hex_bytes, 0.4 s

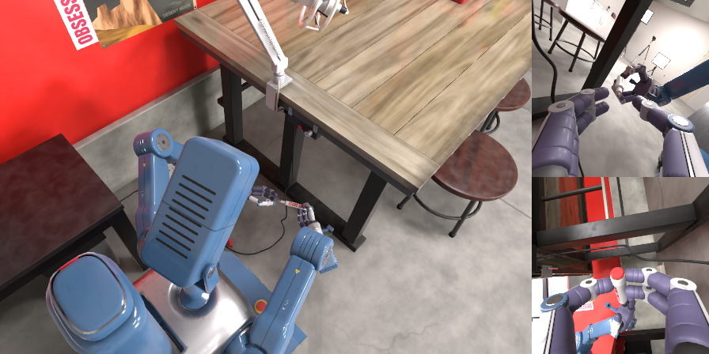R 182 1169 699, -30 -3 95, -11 99 -1, 11, tips 0 -16 130, 12 12 132, -12 13 130. L 63 1157 723, 97 8 -21, -15 -50 -86, 31, tips 0 25 146, 12 -23 146, -12 -23 146. Camera 1491, 3 81 58, 100 -3 0

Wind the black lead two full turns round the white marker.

800800800800800800FFF8008008008008008008008008007FD8019C8800800800BF7800800800800800800800800800
